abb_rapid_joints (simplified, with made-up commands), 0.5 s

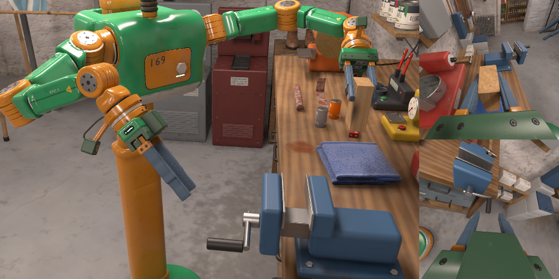R joints 61 60 -45 104 71 -68 -17, 501 -205 1060, 65 29 -70, 67 -65 35, 44. L joints 115 68 -122 68 -17 51 -75, 512 262 1115, 63 -65 -43, -72 -69 0, 34. Torso joints 837. Camera 958 -504 1435, -70 54 -46, 61 79 0
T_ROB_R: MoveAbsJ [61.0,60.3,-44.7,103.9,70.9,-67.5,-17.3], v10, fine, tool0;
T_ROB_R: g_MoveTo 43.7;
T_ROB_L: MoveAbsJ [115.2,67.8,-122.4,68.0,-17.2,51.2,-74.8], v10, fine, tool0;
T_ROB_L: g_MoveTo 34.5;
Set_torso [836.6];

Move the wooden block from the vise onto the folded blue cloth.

T_ROB_R: MoveAbsJ [61.0,60.3,-44.7,104.0,70.8,-67.5,-17.2], v10, fine, tool0;
T_ROB_L: MoveAbsJ [93.8,66.6,-116.4,51.3,-4.7,60.3,-95.8], v200, fine, tool0;
T_ROB_L: g_MoveTo 24.9;
